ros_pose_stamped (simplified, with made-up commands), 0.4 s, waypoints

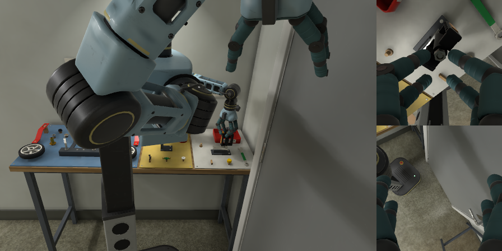R 140 -398 658, 43 29 -86, 71 -70 12, 112, tips 19 -66 131, 19 66 131, -19 66 131, -19 -66 131. L 451 244 135, 0 0 -100, 46 -89 0, 20, tips 19 18 131, 19 -18 131, -19 -17 131, -19 18 131. Base. Camera -113 -715 731, 31 83 -46, 95 -32 6
right_pose: {position: {x: 0.1402, y: -0.3982, z: 0.6576}, orientation: {x: -0.883, y: -0.387, z: -0.262, w: 0.048}}
right_gripper: {position: 0.1117}
right_thumb: {thumb_x: 0.0186, thumb_y: -0.0659, thumb_z: 0.1311}
right_index: {index_x: 0.0186, index_y: 0.0657, index_z: 0.1312}
right_middle: {middle_x: -0.0186, middle_y: 0.0657, middle_z: 0.1312}
right_ring: {ring_x: -0.0186, ring_y: -0.0657, ring_z: 0.1312}
left_pose: {position: {x: 0.4509, y: 0.2438, z: 0.1346}, orientation: {x: -0.971, y: -0.238, z: 0.000, w: 0.002}}
left_gripper: {position: 0.0197}
left_thumb: {thumb_x: 0.0188, thumb_y: 0.0178, thumb_z: 0.1305}
left_index: {index_x: 0.0186, index_y: -0.0182, index_z: 0.1307}
left_middle: {middle_x: -0.0186, middle_y: -0.0173, middle_z: 0.1309}
left_ring: {ring_x: -0.0186, ring_y: 0.0176, ring_z: 0.1308}
base: {forward: 0.0000, left: 0.0000, turn_left: 0.000}

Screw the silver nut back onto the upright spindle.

right_pose: {position: {x: 0.1400, y: -0.3981, z: 0.6576}, orientation: {x: -0.883, y: -0.387, z: -0.262, w: 0.048}}
left_pose: {position: {x: 0.4686, y: 0.2336, z: 0.1346}, orientation: {x: -0.688, y: -0.726, z: -0.002, w: -0.001}}
left_gripper: {position: 0.0200}
left_thumb: {thumb_x: 0.0188, thumb_y: 0.0179, thumb_z: 0.1305}
left_index: {index_x: 0.0186, index_y: -0.0184, index_z: 0.1308}
left_middle: {middle_x: -0.0186, middle_y: -0.0188, middle_z: 0.1310}
left_ring: {ring_x: -0.0186, ring_y: 0.0179, ring_z: 0.1310}
base: {forward: 0.0003, left: -0.0002, turn_left: -0.001}
